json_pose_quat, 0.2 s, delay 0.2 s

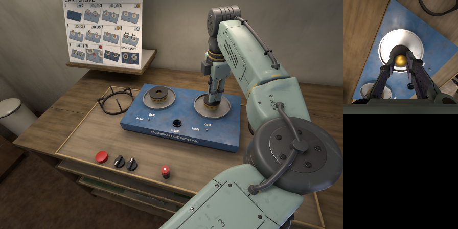R 830 127 140, 0 0 -100, -62 -79 0, 28. Base. Camera 390 -68 554, 49 46 -74, 62 -78 -8
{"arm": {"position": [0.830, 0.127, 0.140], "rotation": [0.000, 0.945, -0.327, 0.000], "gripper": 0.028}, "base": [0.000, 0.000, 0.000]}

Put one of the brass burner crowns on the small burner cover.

{"arm": {"position": [0.830, 0.128, 0.130], "gripper": 0.018}}
